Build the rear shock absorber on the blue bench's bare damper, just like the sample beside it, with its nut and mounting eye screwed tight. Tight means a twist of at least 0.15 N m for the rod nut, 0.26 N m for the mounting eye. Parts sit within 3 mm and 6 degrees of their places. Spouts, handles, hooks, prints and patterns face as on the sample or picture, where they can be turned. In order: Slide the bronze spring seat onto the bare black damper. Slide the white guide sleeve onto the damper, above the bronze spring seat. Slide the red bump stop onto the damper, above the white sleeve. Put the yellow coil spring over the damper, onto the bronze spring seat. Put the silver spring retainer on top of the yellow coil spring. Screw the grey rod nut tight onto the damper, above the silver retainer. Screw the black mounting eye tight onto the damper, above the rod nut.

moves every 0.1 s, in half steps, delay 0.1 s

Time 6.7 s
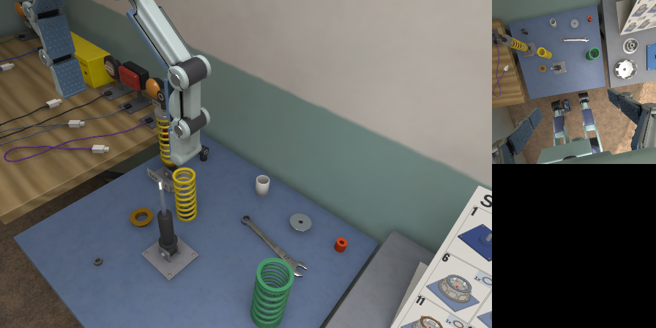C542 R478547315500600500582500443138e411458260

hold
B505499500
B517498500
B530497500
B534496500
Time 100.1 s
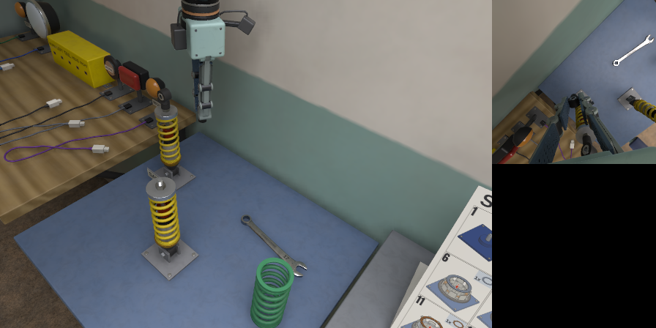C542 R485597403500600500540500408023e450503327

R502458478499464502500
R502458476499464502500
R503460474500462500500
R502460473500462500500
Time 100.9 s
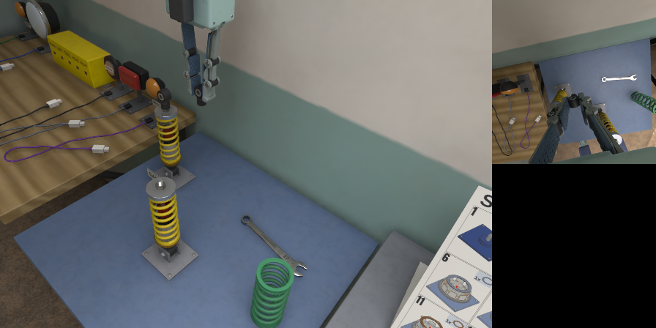C542 R486579392499600500583501444023e451489315

R503462469498462499500
R501462467500462500500
R501466467500464500500
R503466466500464500500
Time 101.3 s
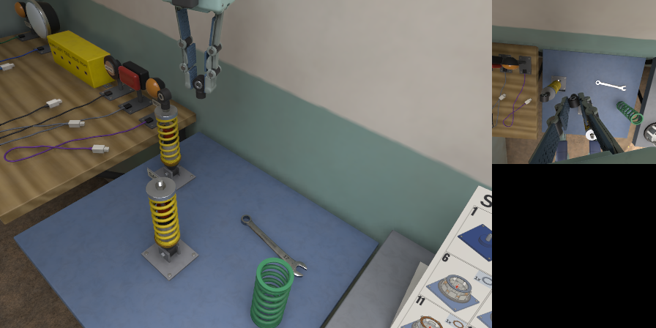C542 R487572385500600500595500469023e450483308

R501466464499462502500
R501468464499464502500
R501470464500464500500
R501472462500462500500
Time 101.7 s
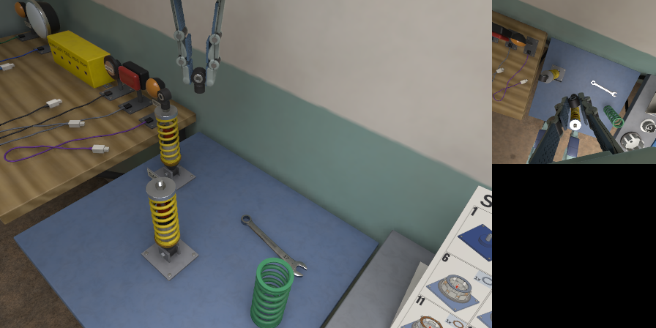C542 R487565377499600500600501496023e449478301

R499472460499462502500
R499474460497464500500
R499476460498464499500
R499478457500464500500
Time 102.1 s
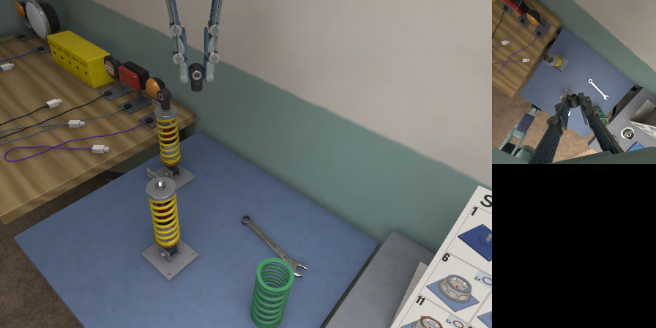C542 R487559369500600500597500524023e447473293

R498482456500464500500
R496486455499462502500
R493490455499462502500
R492498454499464502500
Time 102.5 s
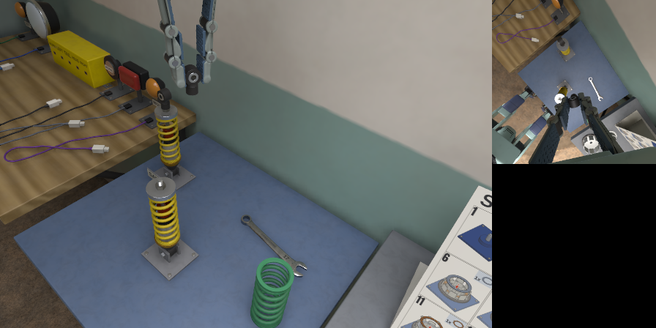C542 R486555359500600500586500550023e444469285

R490506453500464500500
R488514458500462500500
R487522463499462502500e489488473
R484532469499462502500e492492478
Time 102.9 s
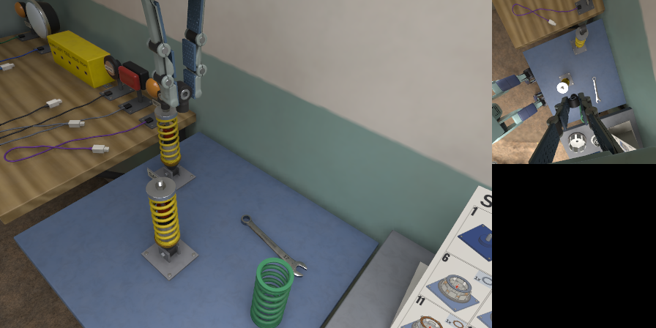C542 R484557350500600500569500572023e439465279

R485536474500464500500e493494484
R483538480500464500500
R484540484500462500500
R486542488500464500500
